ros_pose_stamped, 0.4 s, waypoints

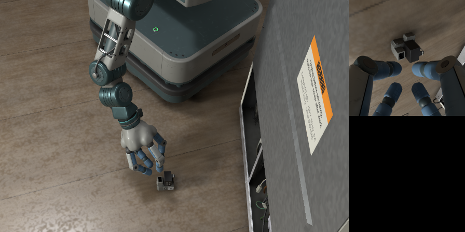R 398 -464 108, 55 8 -83, 83 -1 55, 30, tips 0 -24 158, 24 0 157, 0 24 157, -24 0 157. Camera 945 -1033 1376, -40 46 -79, 70 72 7
pose: {position: {x: 0.3983, y: -0.4640, z: 0.1076}, orientation: {x: 0.671, y: 0.682, z: 0.232, w: 0.176}}
gripper: {position: 0.0296}
thumb: {thumb_x: 0.0000, thumb_y: -0.0244, thumb_z: 0.1576}
index: {index_x: 0.0242, index_y: 0.0000, index_z: 0.1573}
middle: {middle_x: 0.0000, middle_y: 0.0243, middle_z: 0.1572}
ring: {ring_x: -0.0243, ring_y: 0.0000, ring_z: 0.1572}

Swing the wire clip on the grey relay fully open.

pose: {position: {x: 0.4286, y: -0.4588, z: 0.0829}, orientation: {x: 0.660, y: 0.693, z: 0.232, w: 0.170}}
gripper: {position: 0.0301}
thumb: {thumb_x: 0.0000, thumb_y: -0.0246, thumb_z: 0.1577}
index: {index_x: 0.0246, index_y: 0.0000, index_z: 0.1579}
middle: {middle_x: 0.0000, middle_y: 0.0248, middle_z: 0.1579}
ring: {ring_x: -0.0249, ring_y: 0.0000, ring_z: 0.1579}
